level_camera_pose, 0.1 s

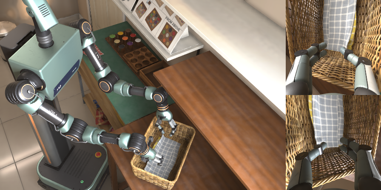R 97 1371 741, 40 91 11, 87 -34 -36, 34, tips 0 -26 146, 12 25 147, -12 25 147. L 170 1371 916, 20 91 -36, -87 34 37, 34, tips 0 26 146, 12 -25 146, -12 -25 147. Base. Camera 1484, 2 76 65, 100 -3 0
R524843435540591511587466464034t500500500i500500500m500500500 L543843479520591464413534537034t500500500i500500500m500500500 B500500500

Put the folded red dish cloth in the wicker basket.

R524840435549586513584457466034m500499500 L542840479525586455417543536034t500499500
